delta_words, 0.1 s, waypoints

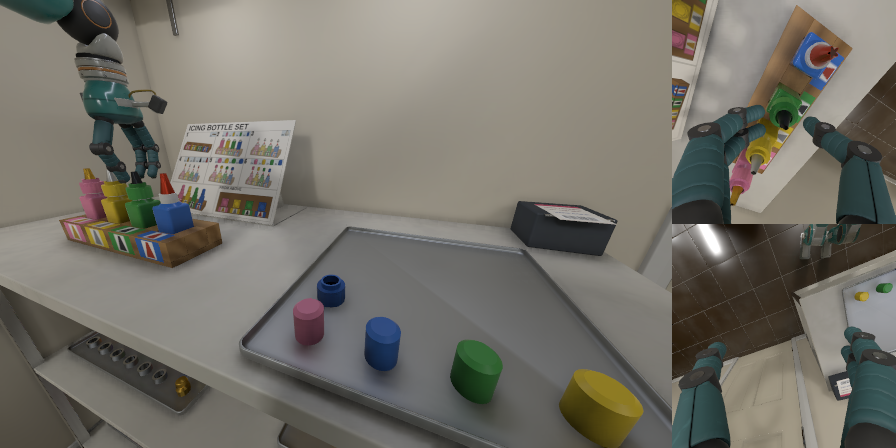R 429 -161 -66, 1 100 0, -78 0 63, 126, tips 0 -75 146, 12 74 147, -12 74 147. L -386 53 438, 1 100 0, 11 0 -99, 42, tips 0 30 145, 12 -29 147, -12 -28 146. Base. Head 39 20. Camera 206, 0 34 94, 100 0 0

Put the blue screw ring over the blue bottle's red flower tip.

R left 1 tipaway 0i500500500m500500500 L left 1 up 27 tipaway 0 open 1t500500500i500500500m500499501 B500500500
